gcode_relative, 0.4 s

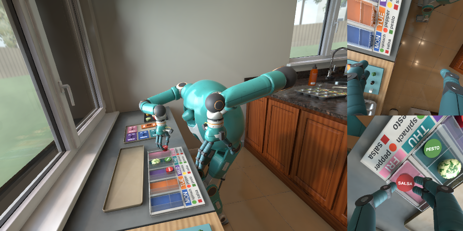R 362 65 67, 1 2 -100, 81 59 2, 33, tips 0 -26 146, 12 26 147, -12 23 146. L 252 483 192, -1 2 -100, -100 -5 1, 126, tips 0 83 141, 12 -82 142, -12 -82 142. Base. Camera 582 982 604, -29 -89 -34, -93 34 -9

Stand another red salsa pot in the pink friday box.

T1 G91 G1 X0.4 Y1.3 Z-18.4 A0.0 B0.0 C0.0 S18.2
